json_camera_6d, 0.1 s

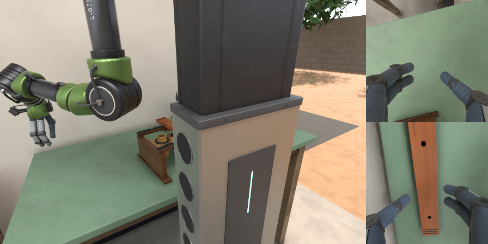R 3 -42 1198, 4 93 37, 58 28 -76, 55, tips 0 -37 145, 12 36 147, -12 36 147. L -496 60 713, 4 93 38, -18 -36 91, 44, tips 0 31 146, 12 -30 147, -12 -30 147. Base. Camera 475, -4 -92 -38
{"right": {"position": [0.003, -0.042, 1.198], "rotation": [0.812, -0.247, 0.528, 0.582, 0.280, -0.764], "gripper": 0.055, "thumb": [0.000, -0.037, 0.145], "index": [0.012, 0.036, 0.147], "middle": [-0.012, 0.036, 0.147]}, "left": {"position": [-0.496, 0.060, 0.713], "rotation": [-0.982, 0.105, -0.155, -0.183, -0.363, 0.914], "gripper": 0.044, "thumb": [0.000, 0.031, 0.146], "index": [0.012, -0.030, 0.147], "middle": [-0.012, -0.030, 0.147]}, "base": [0.000, 0.000, 0.000]}

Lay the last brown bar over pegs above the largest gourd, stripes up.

{"right": {"position": [0.005, -0.040, 1.201], "rotation": [0.824, -0.246, 0.510, 0.564, 0.288, -0.774], "gripper": 0.056, "thumb": [0.000, -0.037, 0.145], "index": [0.012, 0.036, 0.147], "middle": [-0.012, 0.036, 0.147]}, "left": {"position": [-0.496, 0.060, 0.713], "rotation": [-0.982, 0.105, -0.154, -0.183, -0.363, 0.914], "gripper": 0.044, "thumb": [0.000, 0.031, 0.146], "index": [0.012, -0.030, 0.147], "middle": [-0.012, -0.030, 0.147]}, "base": [0.000, 0.000, 0.000]}
